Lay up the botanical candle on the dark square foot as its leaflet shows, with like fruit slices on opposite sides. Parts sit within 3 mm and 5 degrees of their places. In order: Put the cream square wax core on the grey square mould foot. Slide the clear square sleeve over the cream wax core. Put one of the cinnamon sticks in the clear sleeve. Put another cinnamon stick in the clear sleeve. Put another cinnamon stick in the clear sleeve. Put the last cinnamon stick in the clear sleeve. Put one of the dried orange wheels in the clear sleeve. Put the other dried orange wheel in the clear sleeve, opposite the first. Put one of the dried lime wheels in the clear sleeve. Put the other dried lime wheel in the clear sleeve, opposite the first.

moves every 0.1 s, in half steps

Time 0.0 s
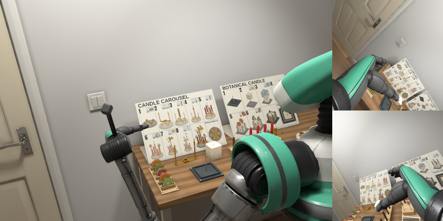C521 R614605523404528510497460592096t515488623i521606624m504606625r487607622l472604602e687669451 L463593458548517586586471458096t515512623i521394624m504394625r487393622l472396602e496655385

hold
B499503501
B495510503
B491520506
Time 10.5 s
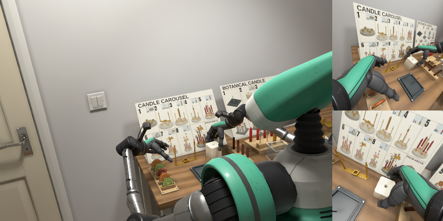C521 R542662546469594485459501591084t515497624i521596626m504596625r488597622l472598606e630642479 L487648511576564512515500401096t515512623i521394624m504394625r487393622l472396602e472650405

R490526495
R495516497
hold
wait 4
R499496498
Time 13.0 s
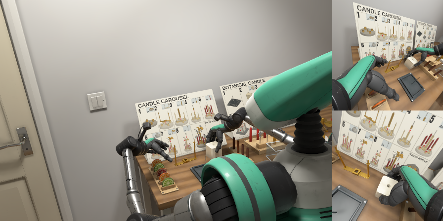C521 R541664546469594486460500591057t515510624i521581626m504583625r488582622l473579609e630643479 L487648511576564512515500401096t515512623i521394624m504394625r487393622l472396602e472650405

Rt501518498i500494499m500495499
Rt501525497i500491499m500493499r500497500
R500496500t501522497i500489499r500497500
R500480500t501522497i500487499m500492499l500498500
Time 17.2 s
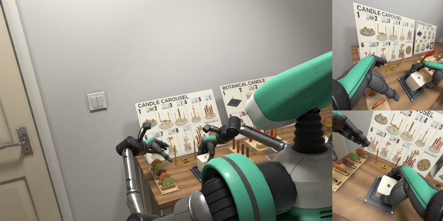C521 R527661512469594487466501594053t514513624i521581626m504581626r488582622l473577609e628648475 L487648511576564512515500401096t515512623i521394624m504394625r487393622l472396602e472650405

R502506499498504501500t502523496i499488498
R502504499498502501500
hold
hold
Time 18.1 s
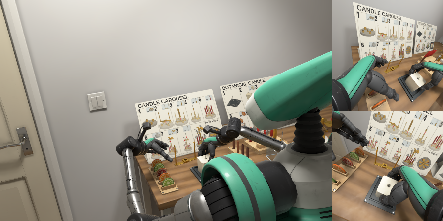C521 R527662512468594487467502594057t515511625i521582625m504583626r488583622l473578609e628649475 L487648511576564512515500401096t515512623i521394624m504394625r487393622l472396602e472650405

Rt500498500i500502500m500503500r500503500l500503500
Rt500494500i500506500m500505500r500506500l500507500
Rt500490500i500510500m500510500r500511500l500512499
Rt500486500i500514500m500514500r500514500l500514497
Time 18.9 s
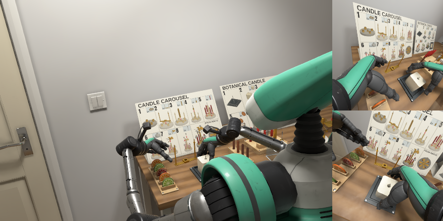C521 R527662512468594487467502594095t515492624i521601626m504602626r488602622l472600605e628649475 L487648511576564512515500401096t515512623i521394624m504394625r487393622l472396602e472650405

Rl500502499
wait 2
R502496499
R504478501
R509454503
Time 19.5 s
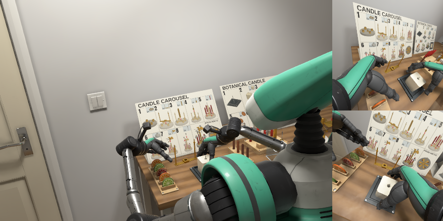C521 R527661512468594487467502594095t515492624i521601626m504602626r488602622l472601604e628649475 L487648511576564512515500401096t515512623i521394624m504394625r487393622l472396602e472650405

R518426504
R531412504499502503500
R561420501498502507500
R592440499497504511500
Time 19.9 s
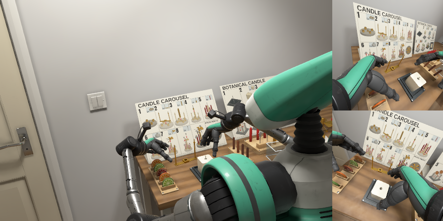C521 R534645513466593487468501595095t515492624i521601626m504602626r488602622l472601604e630644478 L487648511576564512515500401096t515512623i521394624m504394625r487393622l472396602e472650405

R613460496497504516500e602510483
R618470494495504516500
R621480495495504516500
R620486500495504516500
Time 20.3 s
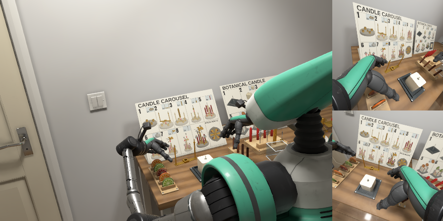C521 R556639512455588487471500596095t515492624i521601626m504602626r488602622l472601604e651647473 L487648511576564512515500401096t515512623i521394624m504394625r487393622l472396602e472650405

R621494508494506519500
R621500514494506519500
R621510521494504519500
R617516528496504518500
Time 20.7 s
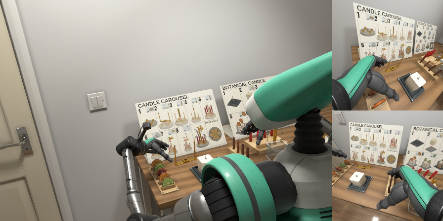C521 R580638514443581486475499597095t515492624i521601626m504602626r488602622l472601604e672647458 L487648511576564512515500401096t515512623i521394624m504394625r487393622l472396602e472650405

R615522533495506516500e556512420
R611526536495506516500e531522428
R609532542496504518500
R608534544496504518500
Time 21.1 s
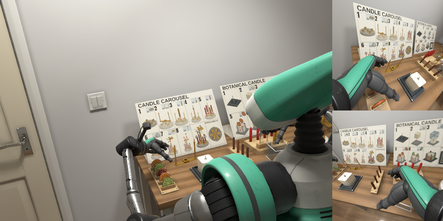C521 R602643522433573486478499598095t515492624i521601626m504602626r488602622l472601604e680651443 L487648511576564512515500401096t515512623i521394624m504394625r487393622l472396602e472650405

R601536544495506516500
R591534539496506514500
R570528531497504509500
R547518522498502507500
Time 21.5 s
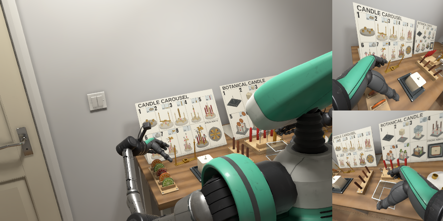C521 R620649529425565486482500598095t515492624i521601626m504602626r488602622l472601604e679655438 L487648511576564512515500401096t515512623i521394624m504394625r487393622l472396602e472650405

R523508513
hold
hold
hold
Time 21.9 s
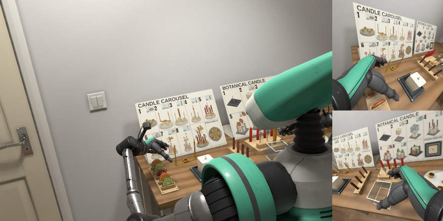C521 R623650531424564486482500598095t515492624i521601626m504602626r488602622l472601604e679655438 L487648511576564512515500401096t515512623i521394624m504394625r487393622l472396602e472650405

hold
R491514497
R481526494498502501500
R472536492
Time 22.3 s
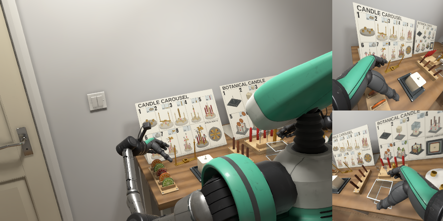C521 R621653530424564487483500599095t515492624i521601626m504602626r488602622l472601604e679656437 L487648511576564512515500401096t515512623i521394624m504394625r487393622l472396602e472650405

R470536493
R471538495
R473536494
R477530495
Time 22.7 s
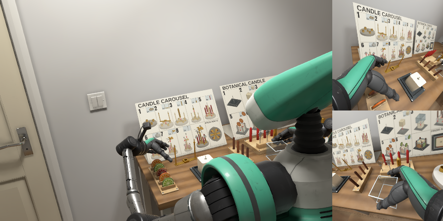C521 R615661529424564486483501599095t515492624i521601626m504602626r488602622l472601604e676659435 L487648511576564512515500401096t515512623i521394624m504394625r487393622l472396602e472650405

R482524496
R489512497
hold
hold
R500500500
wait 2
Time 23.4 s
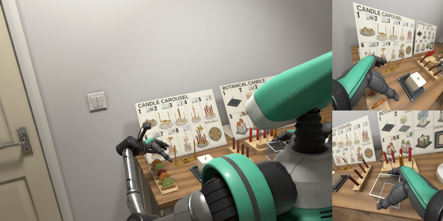C521 R613663529424564487483501599095t515492624i521601626m504602626r488602622l472601604e675660434 L487648511576564512515500401096t515512623i521394624m504394625r487393622l472396602e472650405

Rt500504501m500498500r500498500l500498501
Rt500507501i500498500m500496500r500496500l500496502
hold
Rt500504500i500497500m500496500r500496500
Rt500502499i500497499m500496499r500496500l500498501
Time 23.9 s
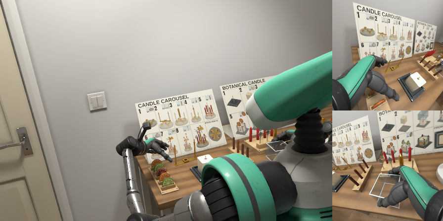C521 R613663529424564487483501599085t515498625i521599626m504598626r488598622l472598606e675660434 L487648511576564512515500401096t515512623i521394624m504394625r487393622l472396602e472650405

Rt500503500i500497500m500496500r500496500l500498501
Rt500504500i500496500m500495500r500496500l500498501
Rt500505500i500495500m500495500r500496500l500496502
Rt500499500m500495500r500496500
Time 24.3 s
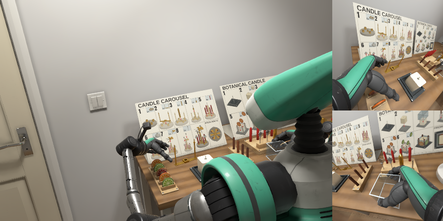C521 R613663529424564487483501599077t515500624i521593626m504593625r488593622l472595607e675660434 L487648511576564512515500401096t515512623i521394624m504394625r487393622l472396602e472650405

Rt500501500i500501500m500500499r500501500l500501500
Rt500510501i500499501m500499500r499500500l500501500
Rt501521501i500493501m500498500r500499500
R500496500t501525499i500489500m500494500l500499500
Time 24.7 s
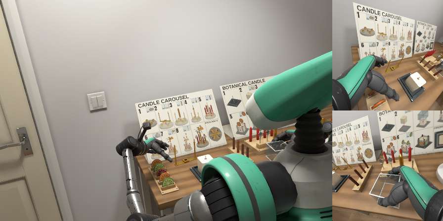C521 R613663529424564487483501599076t516503625i521593626m504594625r487594622l472595607e675660434 L487648511576564512515500401096t515512623i521394624m504394625r487393622l472396602e472650405

R500478500t500522499i500488500m500493500r500497500l501500500
R500452500l500499500
R496426499m500492500r500496500l501495502
R489412497l500501500
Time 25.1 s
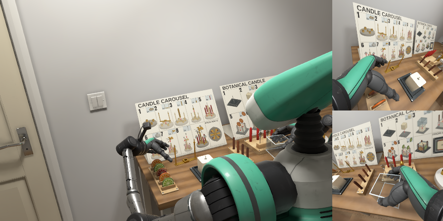C521 R612653529424564487483501599075t516503625i521593625m504593625r487593622l472594607e677658437 L487648511576564512515500401096t515512623i521394624m504394625r487393622l472396602e472650405

R475406494m500493500l500496502
R457410491500498500500t499521499l500501500
R430428486500496500500
R408448482500494500500l501499500
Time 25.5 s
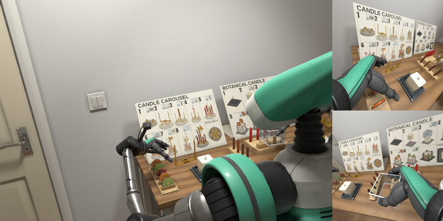C521 R602637527425564485481501598075t516503625i521593625m504593625r487593622l472595607e678652446 L487648511576564512515500401096t515512623i521394624m504394625r487393622l472396602e472650405

R394468479500494500500
R389478478501494502500
R387486477501494502500t498522500i500490501l501498501
R385492477501494502500
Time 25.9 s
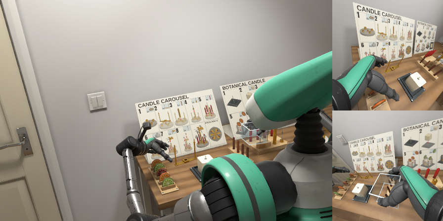C521 R580633523425564482477501597075t516502625i521592626m504592625r487592622l472593608e672651455 L487648511576564512515500401096t515512623i521394624m504394625r487393622l472396602e472650405

R384494476500494500500
R384498476500494500500
R385498477500494500500t497522499r501497500l501499500
R385500477500494500500
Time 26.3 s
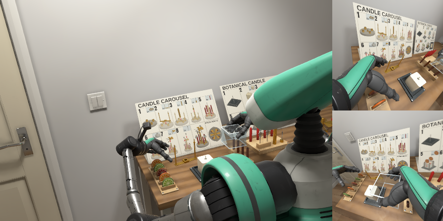C521 R557633518427564478473501596075t516502625i521592626m504592625r488592622l472594608e659652465 L487648511576564512515500401096t515512623i521394624m504394625r487393622l472396602e472650405

R383498478501494502500
R385500477501494502500
R392502479500494500500
R405504481500494500500
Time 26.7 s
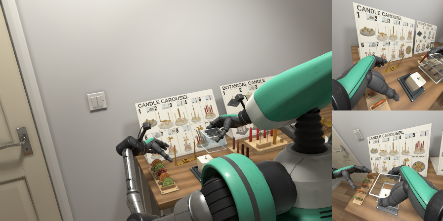C521 R535633514428564475468502595075t516502625i521592626m504592625r488592622l472593608e642652471 L487648511576564512515500401096t515512623i521394624m504394625r487393622l472396602e472650405

R434514486
R465526491
R489522497
R497510499
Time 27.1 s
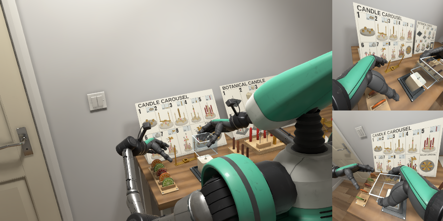C521 R528637512428564474467501594075t516502625i521592626m504592625r488592622l472593608e636653471 L487648511576564512515500401096t515512623i521394624m504394625r487393622l472396602e472650405

hold
Rt496523499m501495500r500497500
hold
R501506502502500499500
R503520503503500497500
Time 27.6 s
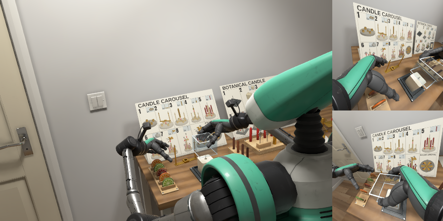C521 R528638512428564474467501594075t515502625i521592626m504592626r488592622l472593608e636654471 L487648511576564512515500401096t515512623i521394624m504394625r487393622l472396602e472650405

R503534503505498496500
R503542501
R500552500502500499500
R500562500
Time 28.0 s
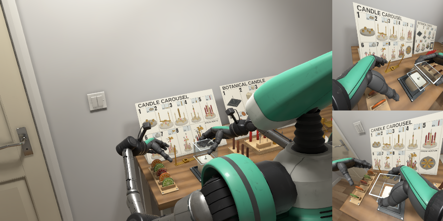C521 R528647513429566476467499594075t515502625i521592626m504592626r488592622l472593608e638656468 L487648511576564512515500401096t515512623i521394624m504394625r487393622l472396602e472650405

R500564500
R500554500
R500536500
R502518499
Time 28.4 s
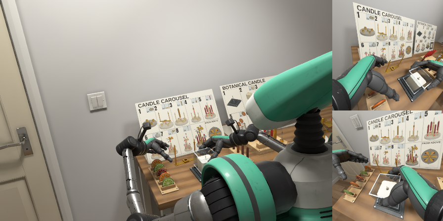C521 R528657513429566476467499594075t515502625i521592626m504592626r488592622l472594608e640660464 L487648511576564512515500401096t515512623i521394624m504394625r487393622l472396602e472650405

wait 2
Rl502499500
hold
R499502498499500498500
R499506498499500496500
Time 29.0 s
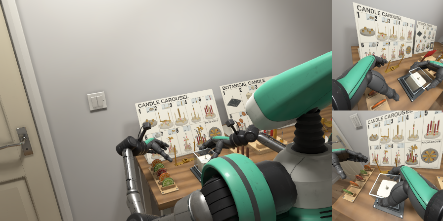C521 R528657513429567476467500594075t515502625i521592626m504592626r488592622l473594607e640660464 L487648511576564512515500401096t515512623i521394624m504394625r487393622l472396602e472650405

R499512498
R500514500
R500516500
R500514500
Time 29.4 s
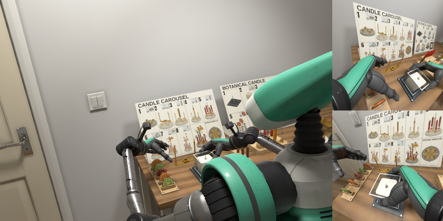C521 R528660513430567475467500594075t515502625i521592626m504592626r488592622l473594607e640661463 L487648511576564512515500401096t515512623i521394624m504394625r487393622l472396602e472650405

hold
R500502500
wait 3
Rt497517500i500493501m500496500l501500500
Rt499506500i500498500m500499500r500499500
Rt500499500i500501500m500501500r500501500l500501500
Rt500499500i500501500m500501500r500502500
Rt500499500i500502500m500502500r500502500l500502499
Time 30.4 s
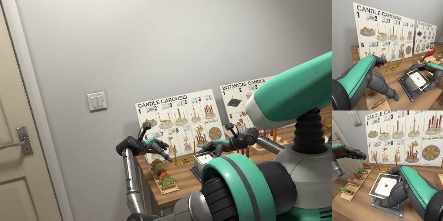C521 R528661513430567475467500594079t515499624i521593626m504593626r488594622l473595607e640661463 L487648511576564512515500401096t515512623i521394624m504394625r487393622l472396602e472650405

Rt500499500i500503500m500503500r500503500l500503499
Rt500494500i500506500m500506500r500507500l500506497
Rt500493500i500507500m500507500r500508500l500506497
hold
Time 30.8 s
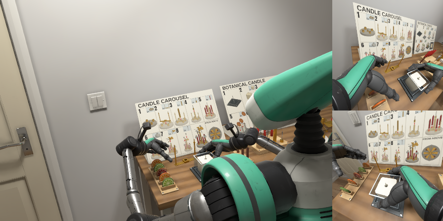C521 R528661513430567475467500594093t515493624i521601626m504600626r488601622l473599605e640661463 L487648511576564512515500401096t515512623i521394624m504394625r487393622l472396602e472650405

hold
Rl499502499
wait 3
R502496499
R508482504
R512464511
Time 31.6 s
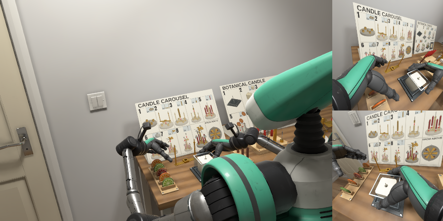C521 R529660513430567475467500594094t515492624i521602626m504601626r488602622l472601604e640661463 L487648511576564512515500401096t515512623i521394624m504394625r487393622l472396602e472650405

R511446526
R506436538
R513432527
R523440505
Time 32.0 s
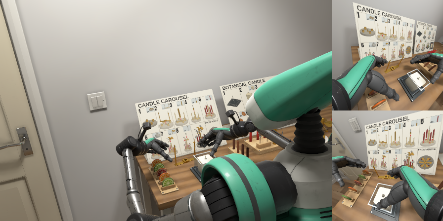C521 R531648519430567475467500594094t515492624i521602626m504602626r488602622l472601604e638656469 L487648511576564512515500401096t515512623i521394624m504394625r487393622l472396602e472650405

R528460484
R524480477
R515496480
hold
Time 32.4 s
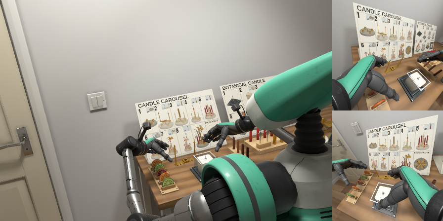C521 R535643515430567476467500594094t515492624i521602626m504602626r488602622l472601604e642655468 L487648511576564512515500401096t515512623i521394624m504394625r487393622l472396602e472650405

hold
hold
Ri500501500
Rt500499500m500501500r500492501l500499500
